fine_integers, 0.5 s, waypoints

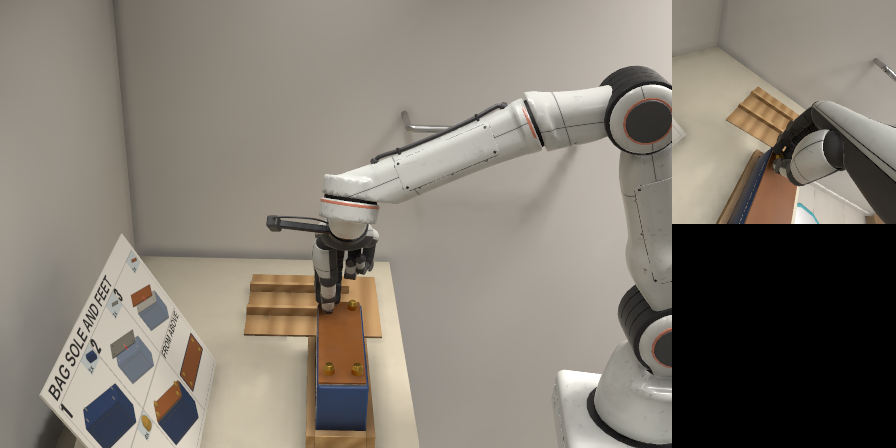R 598 -85 140, 2 0 -100, 15 -99 0, 7, tips 21 53 176, 34 80 178, 8 80 178, -14 58 89, -30 57 80. Base. Camera 431 1058 862, 12 -89 -45, -99 -16 4
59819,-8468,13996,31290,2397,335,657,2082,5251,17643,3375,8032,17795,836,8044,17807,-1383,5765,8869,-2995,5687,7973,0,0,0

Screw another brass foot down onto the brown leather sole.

60137,-8586,13846,29310,-11126,130,0,2128,5505,17589,3339,7843,17703,829,7852,17704,-1395,5787,8859,-2949,5686,7953,-15,-5,1
